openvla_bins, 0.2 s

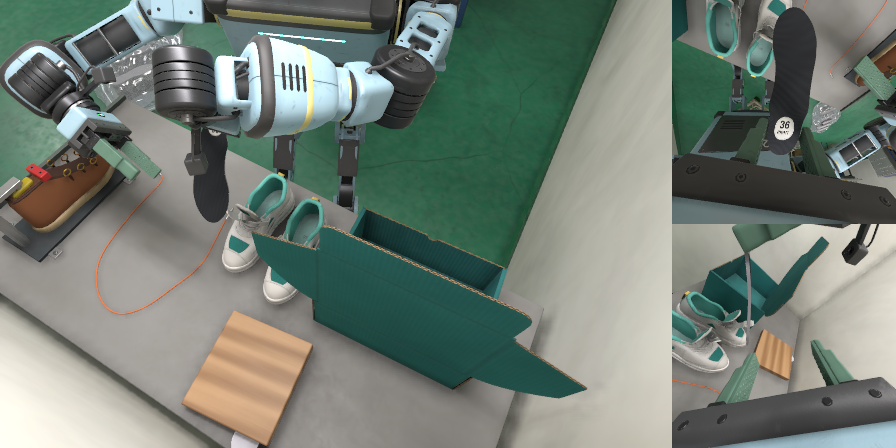R -322 -89 727, 74 67 8, -2 14 -99, 69. L -198 -165 719, -10 -1 99, -96 -26 -10, 43. Base. Camera 1747, 3 -50 -87

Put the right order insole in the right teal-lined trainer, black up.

128 128 128 128 128 128 161 147 115 160 109 154 155 97 128 128 128
